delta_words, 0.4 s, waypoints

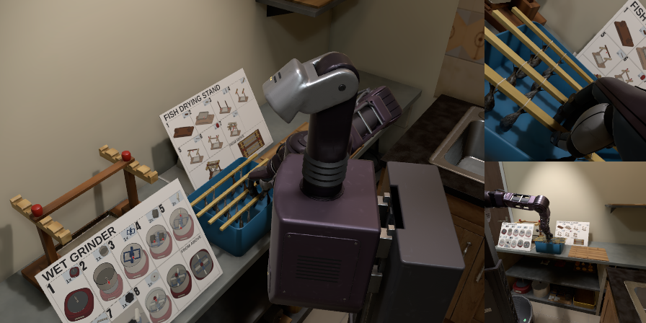R 53 953 1109, 0 100 0, -79 0 62, 6, tips 13 30 104, 20 48 105, 5 48 105, -8 34 52, -17 33 47. Base. Camera 1079, 0 60 80, 100 -1 0

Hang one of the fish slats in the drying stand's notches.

R up 61 near 1 tipaway 1 close 6t501511497i499493498m500495498r500500497l500500497 B500500500
